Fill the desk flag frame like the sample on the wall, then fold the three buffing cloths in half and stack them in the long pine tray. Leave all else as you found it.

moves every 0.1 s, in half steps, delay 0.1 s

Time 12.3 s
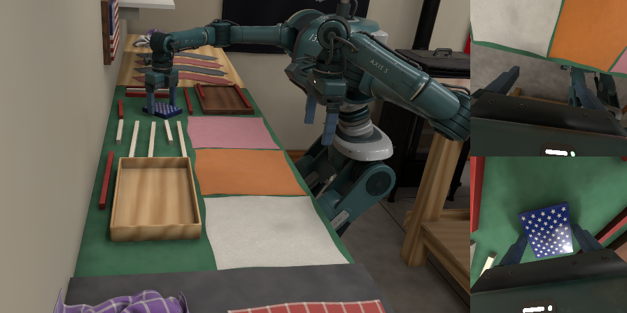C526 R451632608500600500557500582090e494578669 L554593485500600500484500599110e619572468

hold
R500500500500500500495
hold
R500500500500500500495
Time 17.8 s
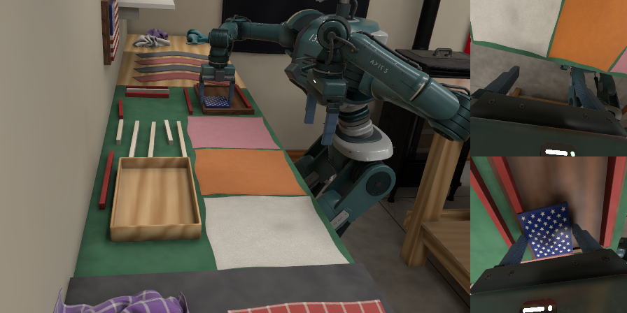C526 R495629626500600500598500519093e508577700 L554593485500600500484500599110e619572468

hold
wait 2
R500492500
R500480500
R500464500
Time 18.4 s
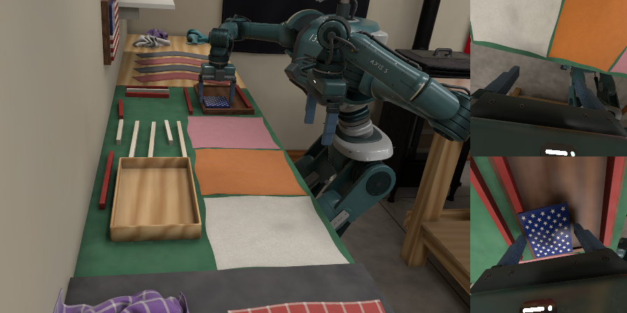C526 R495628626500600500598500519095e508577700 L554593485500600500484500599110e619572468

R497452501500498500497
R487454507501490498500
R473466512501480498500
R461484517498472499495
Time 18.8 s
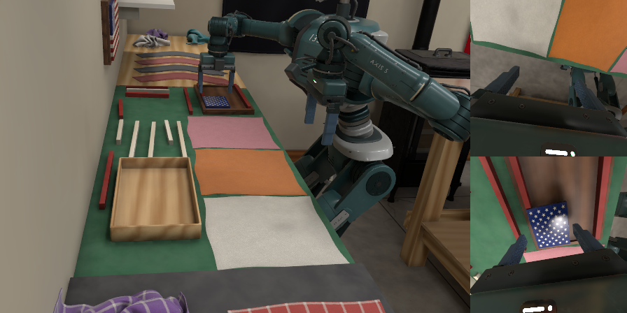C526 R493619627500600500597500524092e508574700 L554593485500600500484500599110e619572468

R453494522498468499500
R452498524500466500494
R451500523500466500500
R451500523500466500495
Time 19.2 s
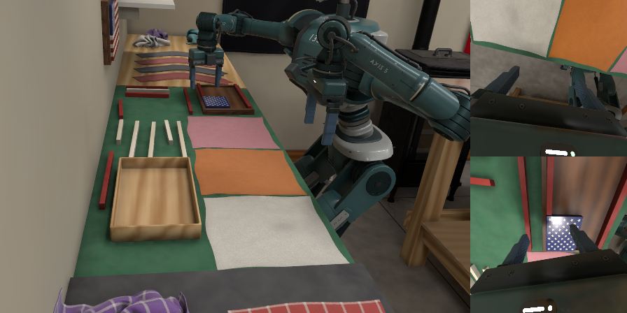C526 R484618632500600500589500546081e509573701 L554593485500600500484500599110e619572468

R451500523500466500500
R451500523500466500495
R451500523500466500500
R451500523500466500495
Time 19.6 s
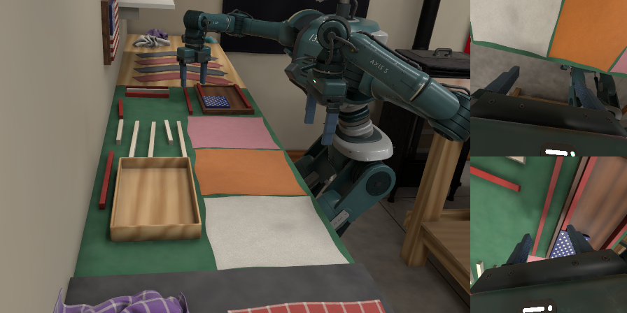C526 R473618637501600500575500567071e509573701 L554593485500600500484500599110e619572468

R452500521499466502500
R452500521499466502494
R451500523500466500500
R451500523500464500495e493492492
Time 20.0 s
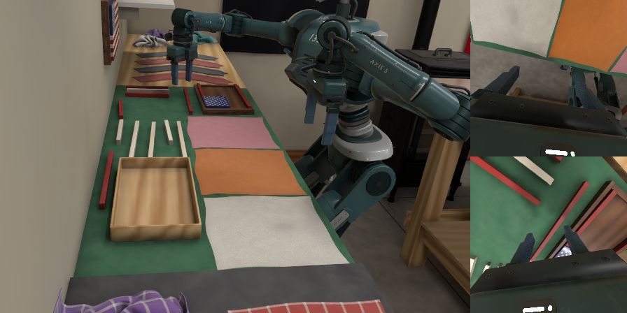C526 R462618641500600499556500583060e508573700 L554593485500600500484500599110e619572468

R451500523500464500500
R452498521499466502495
R452500521499466502500
R452500521500466500495
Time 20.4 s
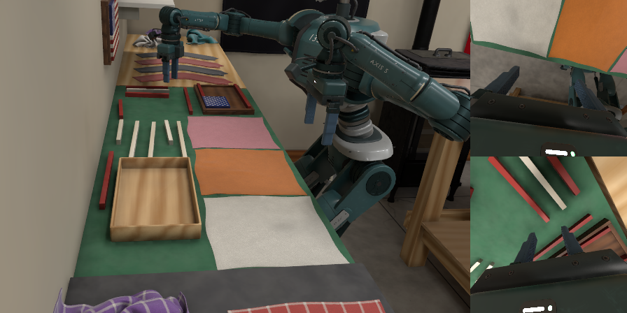C526 R452618646500600499533500594050e506572697 L554593485500600500484500599110e619572468

R452500521502466501500
R451500523501466503495
R451500523499466502500
R453502522500466500494
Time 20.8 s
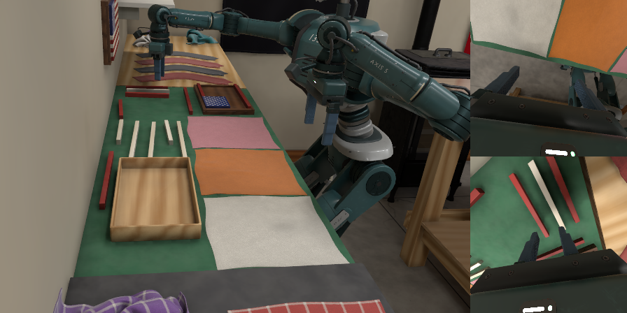C526 R441618651500600500508500600040e503571693 L554593485500600500484500599110e619572468

R454506520500466500500
R463522516499474502500
R475538511499484502500
R487552507500492500500
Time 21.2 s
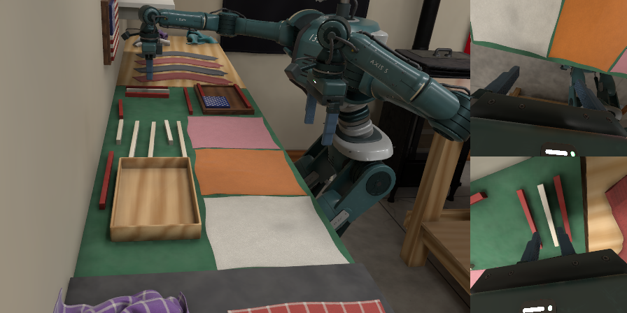C526 R432621655500600500487500599034e500571688 L554593485500600500484500599110e619572468

R495554502
R500544500
R500528500
hold
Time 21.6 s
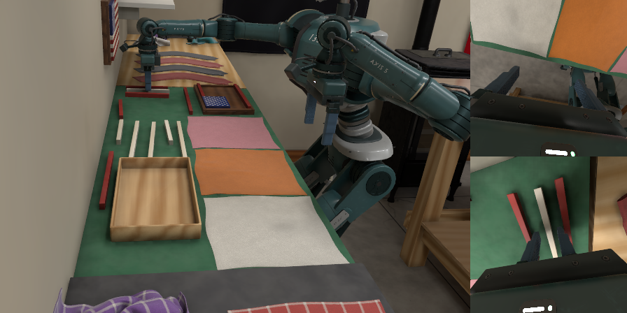C526 R431631655500600500485500599034e499576686 L554593485500600500484500599110e619572468

R500504500
hold
hold
R500500500500500500496
hold
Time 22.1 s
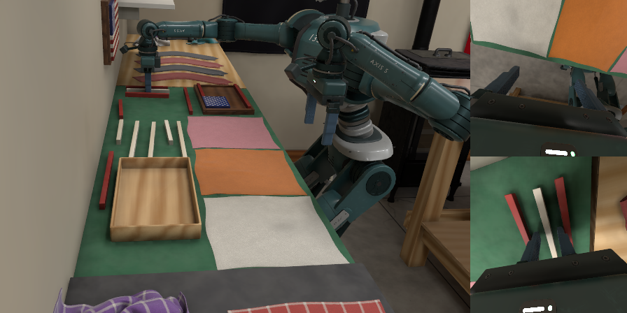C526 R431632655500600500485500599032e499576686 L554593485500600500484500599110e619572468

R500500500500500500496
hold
R501500498500500500496
hold
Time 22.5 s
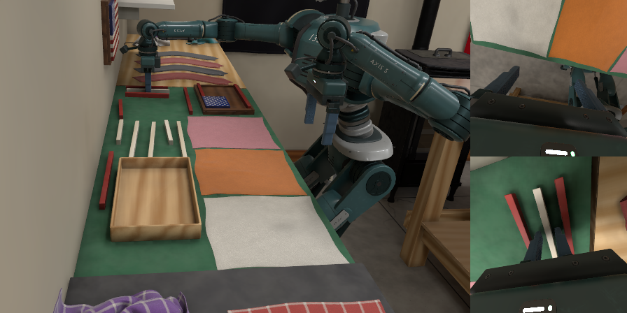C526 R431632655500600500485500599022e500576686 L554593485500600500484500599110e619572468

R500500500500500500496
hold
R500500500500500500496
hold
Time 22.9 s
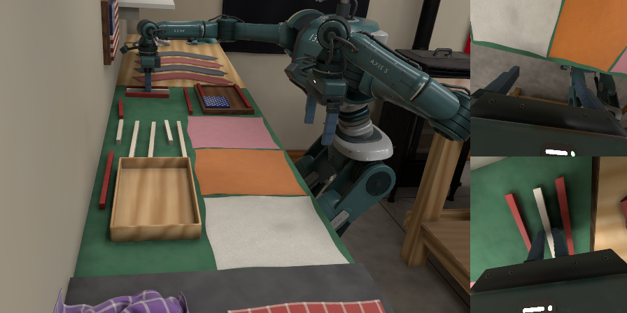C526 R431632655500600500485500599014e500576686 L554593485500600500484500599110e619572468

R500500500500500500496
hold
R500500500500500500497
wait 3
R500492500
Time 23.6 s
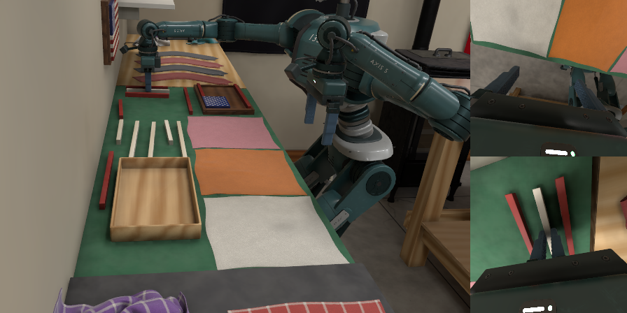C526 R431632655500600500485500599011e500576686 L554593485500600500484500599110e619572468

R500484500
R500468500
R500456500
R504452500500502500500
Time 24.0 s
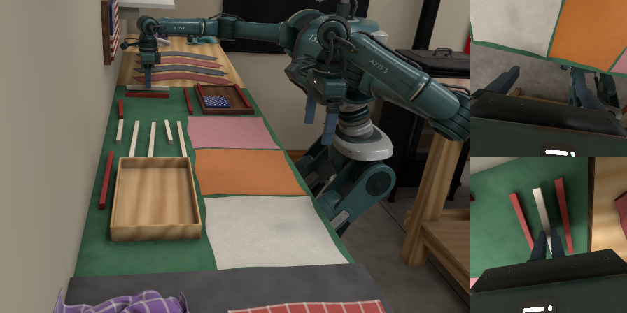C526 R431627655500600500485500599011e499575687 L554593485500600500484500599110e619572468

R512456500500506500500
R520470502500516500500
R529486502500526500500
R533496502501530498500
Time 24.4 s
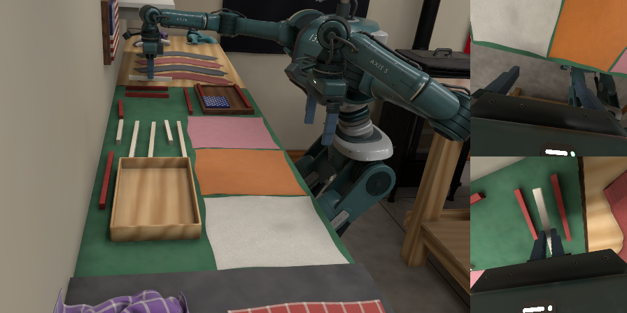C526 R434619655500600500493500600011e500571689 L554593485500600500484500599110e619572468

R536500502501532498500
R536500502500532500500
R536500502500530500500
R536500502500530500500
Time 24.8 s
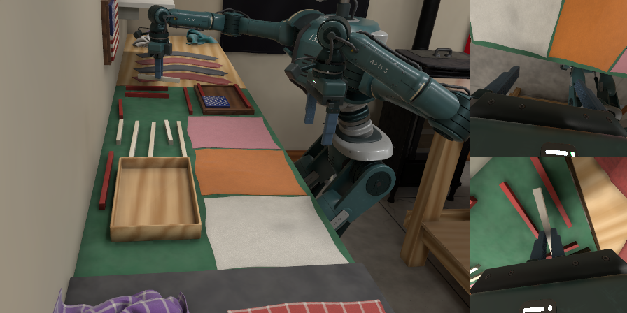C526 R442619656500600500516500599011e504572695 L554593485500600500484500599110e619572468

R536500502501530498500
R536500502501530498500
R537500500500530500500
R536500502500532500500
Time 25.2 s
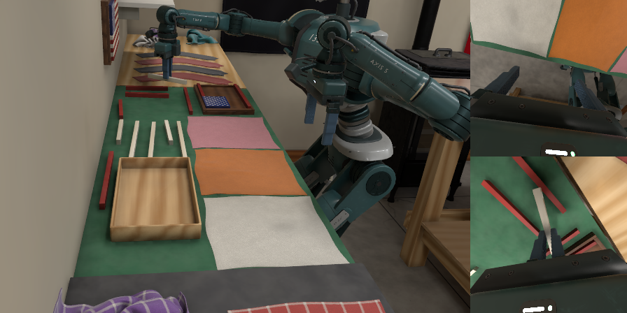C526 R450619656500600500537500593011e508573700 L554593485500600500484500599110e619572468

R536500502500532500500
R536500502500530500500
R536500502500530500500
R536500502501530498500
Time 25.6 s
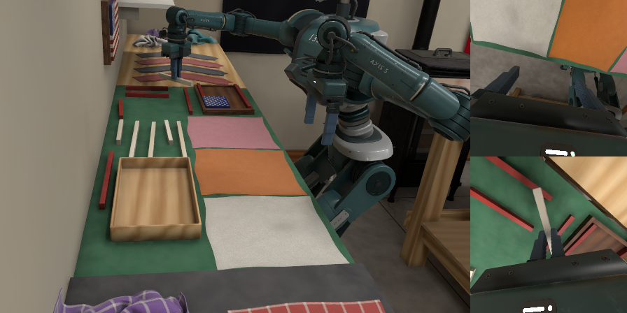C526 R458619656499600500558500582011e512573705 L554593485500600500484500599110e619572468

R536500502501530498500
R536500502500530500500
R536500502500530500500
R536500502500530500500
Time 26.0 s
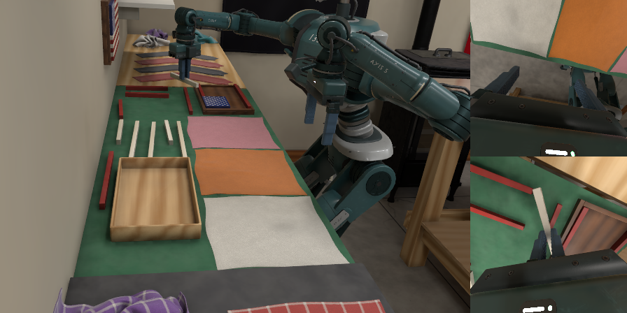C526 R465619656500600500574500567011e516573709 L554593485500600500484500599110e619572468

R537500500500530500500e521494519
R536500502500532500500e519494515
R534498501500532500500e517492514
R536500502500530500500e518498512
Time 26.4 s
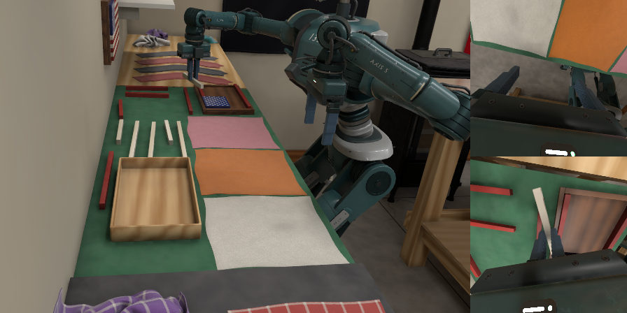C526 R473619657500600500588500548011e521572713 L554593485500600500484500599110e619572468

R536500502500530500500e518502512
R536500502500530500500e518500512
R534502501498528499500e520500513
R525512500500522500500e516502512
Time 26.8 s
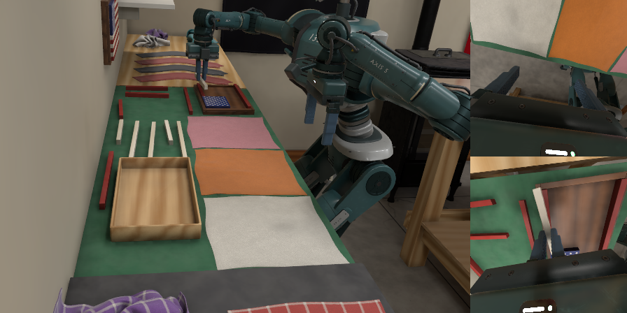C526 R481619657499600500596501527011e525572716 L554593485500600500484500599110e619572468

R515524502501514498500e507504504
R506524501
R503518499
R500510500
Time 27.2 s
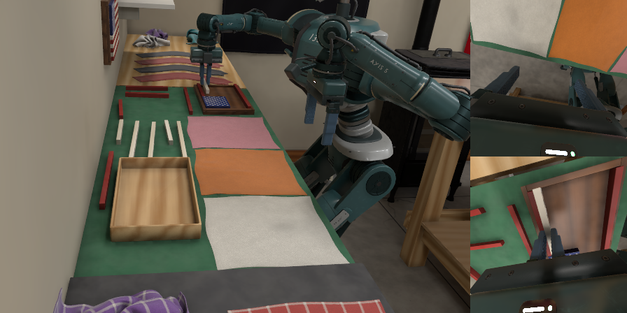C526 R484623657500600500598500519011e527573717 L554593485500600500484500599110e619572468

R500504500
hold
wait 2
R498502499
hold
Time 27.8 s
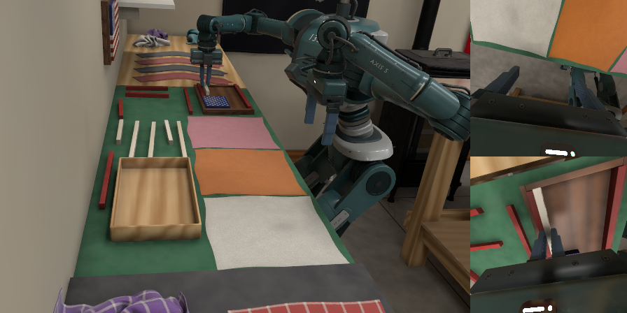C526 R484624657500600500598500519011e527573718 L554593485500600500484500599110e619572468

R496504500
R496506500
R498510499
R500510500
